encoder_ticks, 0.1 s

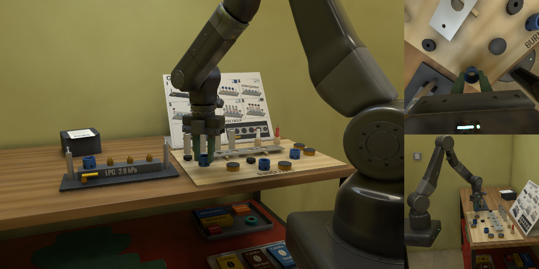R joints -47 38 96 0 46 77, 415 285 53, 0 0 -100, -50 -86 0, 31. Torso joints 435. Base. Camera -409 337 325, 97 -6 -24, -6 -100 -1
1514,2483,3141,2047,2568,2927,31,435,0,0,2048

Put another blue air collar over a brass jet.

1485,2474,3106,2047,2612,2956,0,435,0,0,2048
